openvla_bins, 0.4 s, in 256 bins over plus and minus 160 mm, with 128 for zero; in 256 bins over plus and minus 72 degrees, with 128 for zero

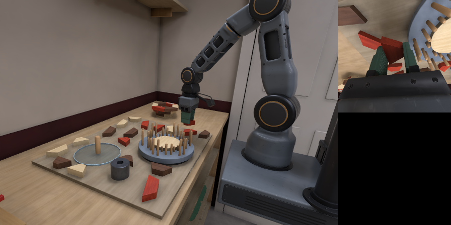R 80 29 829, -7 95 29, -48 22 -85, 33. Base. Camera 373, 7 -96 -29

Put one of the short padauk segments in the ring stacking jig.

86 108 83 131 92 117 1 128 128 128
